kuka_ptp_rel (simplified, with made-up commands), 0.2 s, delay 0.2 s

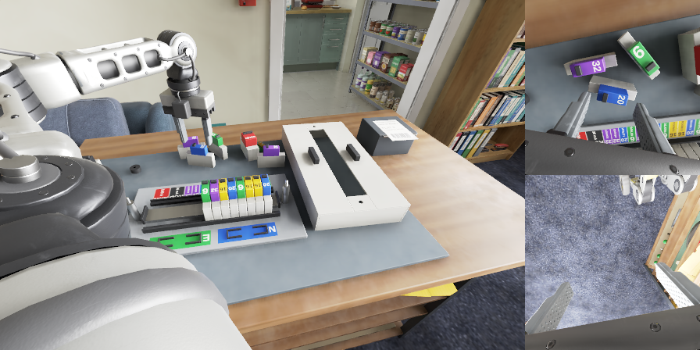R joints 10 121 17 112 -50 101 -153, 298 -358 300, 0 0 -100, 0 100 0, 110. L joints 76 98 -74 92 -88 92 31, 312 569 96, 0 -1 -100, 60 -80 1, 58. Torso joints 378. Base. Head 49 40. Camera 96 64 411, 51 58 -64, 75 -66 0

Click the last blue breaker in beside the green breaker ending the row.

L: PTP_REL {A1 -1.19, A2 -0.05, A3 -1.33, A4 0.01, A5 0.03, A6 -2.53, A7 0.01}
